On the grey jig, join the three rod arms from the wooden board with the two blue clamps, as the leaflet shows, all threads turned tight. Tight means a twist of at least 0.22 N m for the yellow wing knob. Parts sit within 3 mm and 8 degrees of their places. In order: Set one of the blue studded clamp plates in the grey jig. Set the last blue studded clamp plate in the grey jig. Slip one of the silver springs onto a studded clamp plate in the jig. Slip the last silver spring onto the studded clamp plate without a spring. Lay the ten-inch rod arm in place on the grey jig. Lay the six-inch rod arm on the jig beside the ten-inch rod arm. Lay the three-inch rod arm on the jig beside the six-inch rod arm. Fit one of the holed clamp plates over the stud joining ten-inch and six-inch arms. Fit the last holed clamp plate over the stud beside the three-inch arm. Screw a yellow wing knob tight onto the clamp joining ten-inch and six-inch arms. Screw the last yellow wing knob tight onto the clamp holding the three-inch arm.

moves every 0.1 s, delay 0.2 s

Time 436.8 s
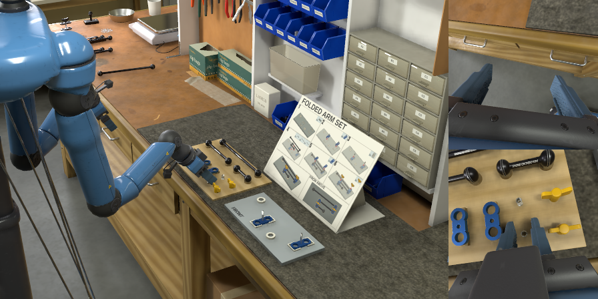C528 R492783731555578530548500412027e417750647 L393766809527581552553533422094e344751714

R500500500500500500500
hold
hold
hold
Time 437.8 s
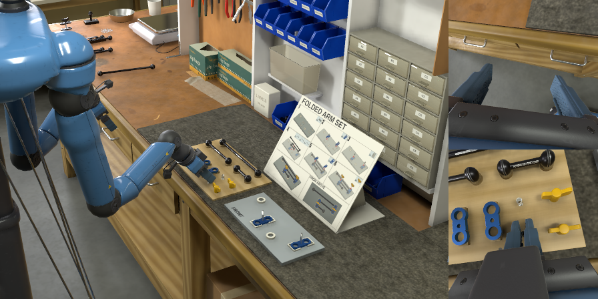C528 R492781732555577531549500413009e417750647 L393766809527581552553533422094e344751714

R514471483
R523475472
R528483464
R531490460
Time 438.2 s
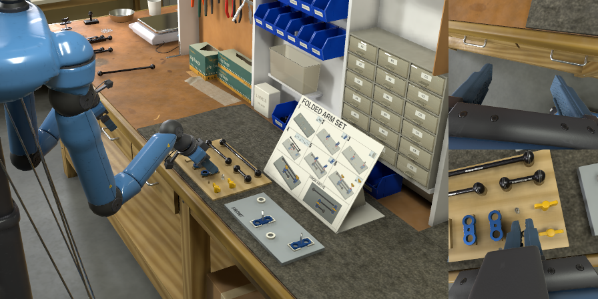C528 R495771728555577531549500413009e419749647 L393766809527581552553533422094e344751714

R532494459
R533497459
R532499459
R532499459
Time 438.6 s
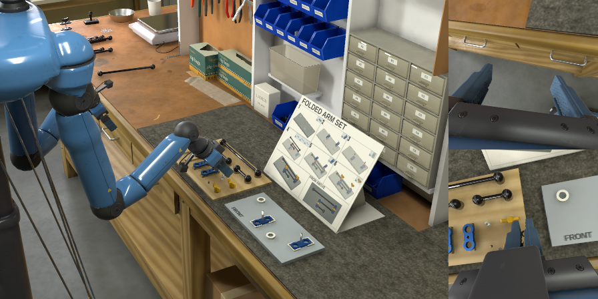C528 R511766708555578531549500413009e421750643 L393766809527581552553533422094e344751714

R533500459
R533500459
R532499459
R532500459
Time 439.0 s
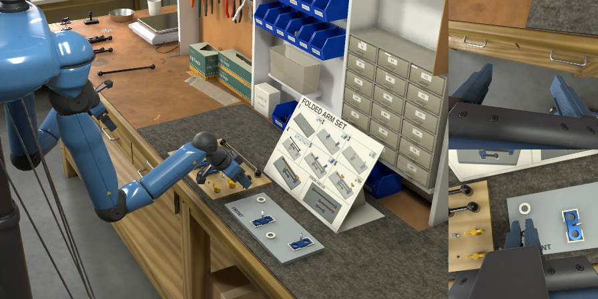C528 R525766690555578531549500413009e426749640 L393766809527581552553533422094e344751714

R532500460
R532500460
R531499460
R530500461
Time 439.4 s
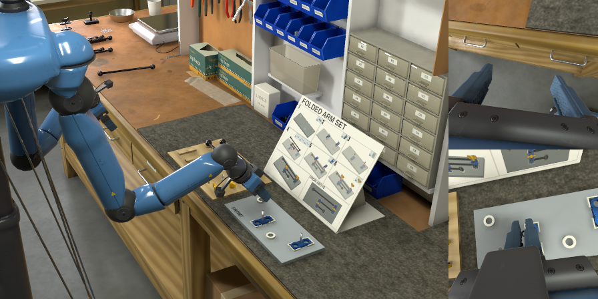C528 R538766674555578531549500413009e433748638 L393766809527581552553533422094e344751714

R529501462
R528502464
R525504468
R522505472
